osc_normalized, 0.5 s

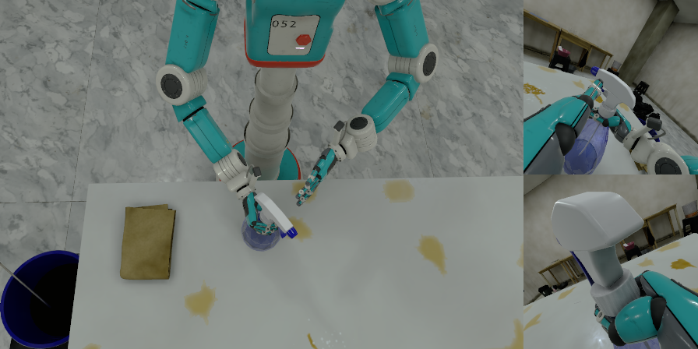R 417 -26 186, 39 91 -16, 92 -40 1, 0, tips 11 24 78, 14 28 81, 3 23 75, -8 34 78, -18 48 71. L 318 1 254, -6 -98 -17, -100 5 7, 17, tips 36 -69 49, 18 -90 69, 3 -101 68, -11 -96 64, -26 -81 56. Camera 593 -120 964, -35 7 -93, 4 100 6

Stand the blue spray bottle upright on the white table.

[0.006, 0.025, -0.117, 0.016, -0.011, -0.033, 0.99, 0.000, 0.000, 0.000, 0.000, 0.000, 0.000, 0.000, 0.000, 0.000, 0.000, 0.000, 0.000, 0.000, 0.000, 0.000, -0.157, 0.103, 0.039, 0.000, 0.000, 0.000, 0.43, 0.000, 0.000, 0.000, 0.000, 0.000, 0.000, 0.001, 0.000, -0.007, 0.000, 0.000, 0.000, 0.000, 0.000, 0.000]
